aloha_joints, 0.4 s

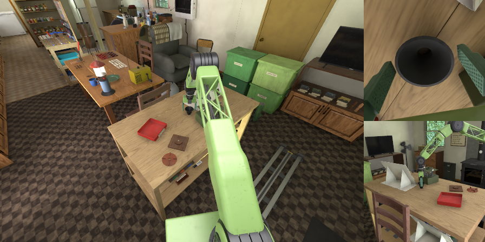R joints 2 65 72 0 43 8, 1054 -29 56, 0 0 -100, -17 -98 0, 96. Torso joints 816. Base. Head -8 43. Camera 22 183 892, 72 -10 -68, -14 -99 0
[0.029, 1.128, 1.254, 0.003, 0.758, 0.142, 0.92, 0.816, 0.000, 0.000, 0.000, -0.140, 0.752]

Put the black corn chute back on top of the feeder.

[0.029, 1.128, 1.254, 0.002, 0.758, 0.143, 0.70, 0.816, 0.000, 0.000, 0.000, -0.142, 0.751]
